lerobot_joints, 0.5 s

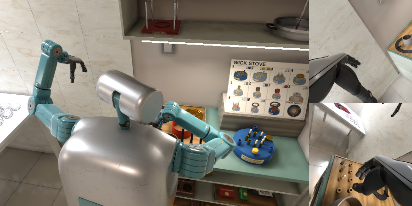R joints 64 25 -60 133 56 -87 24, 352 1 133, 0 0 -100, 40 92 0, 19, tips 15 30 124, 23 64 125, 6 64 125. L joints 68 67 -2 107 73 -116 18, 432 449 357, 0 0 -100, -100 0 0, 96, tips 15 12 123, 21 -106 124, 4 -106 125. Torso joints 271. Base. Camera -368 -271 940, 74 26 -62, 32 -95 -2
{"right_j1.pos": 63.5, "right_j2.pos": 25.1, "right_j3.pos": -59.8, "right_j4.pos": 132.9, "right_j5.pos": 56.4, "right_j6.pos": -86.9, "right_j7.pos": 24.0, "right_grip.pos": 20, "right_thumb_x.pos": 15.2, "right_thumb_y.pos": 29.6, "right_thumb_z.pos": 124.2, "right_index_x.pos": 23.4, "right_index_y.pos": 64.0, "right_index_z.pos": 125.3, "right_middle_x.pos": 6.4, "right_middle_y.pos": 64.2, "right_middle_z.pos": 125.4, "left_j1.pos": 68.0, "left_j2.pos": 66.5, "left_j3.pos": -2.5, "left_j4.pos": 106.7, "left_j5.pos": 73.5, "left_j6.pos": -115.5, "left_j7.pos": 18.0, "left_grip.pos": 100, "left_thumb_x.pos": 15.2, "left_thumb_y.pos": 11.9, "left_thumb_z.pos": 123.1, "left_index_x.pos": 21.2, "left_index_y.pos": -105.6, "left_index_z.pos": 124.3, "left_middle_x.pos": 4.1, "left_middle_y.pos": -106.2, "left_middle_z.pos": 125.3, "t1.pos": 270.7, "forward.pos": 0.0, "left.pos": 0.0, "turn_left.pos": 0.0}

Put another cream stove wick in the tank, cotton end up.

{"right_j1.pos": 58.5, "right_j2.pos": 21.5, "right_j3.pos": -67.2, "right_j4.pos": 131.1, "right_j5.pos": 46.8, "right_j6.pos": -83.6, "right_j7.pos": 24.2, "right_grip.pos": 21, "right_thumb_x.pos": 14.8, "right_thumb_y.pos": 30.1, "right_thumb_z.pos": 124.5, "right_index_x.pos": 23.4, "right_index_y.pos": 64.1, "right_index_z.pos": 125.3, "right_middle_x.pos": 6.4, "right_middle_y.pos": 64.1, "right_middle_z.pos": 125.4, "left_j1.pos": 67.9, "left_j2.pos": 66.5, "left_j3.pos": -2.4, "left_j4.pos": 106.7, "left_j5.pos": 73.5, "left_j6.pos": -115.5, "left_j7.pos": 18.0, "left_grip.pos": 100, "left_thumb_x.pos": 15.1, "left_thumb_y.pos": 11.9, "left_thumb_z.pos": 123.1, "left_index_x.pos": 21.2, "left_index_y.pos": -105.6, "left_index_z.pos": 124.3, "left_middle_x.pos": 4.1, "left_middle_y.pos": -106.1, "left_middle_z.pos": 125.3, "t1.pos": 270.7, "forward.pos": -0.1, "left.pos": -0.2, "turn_left.pos": 0.0}
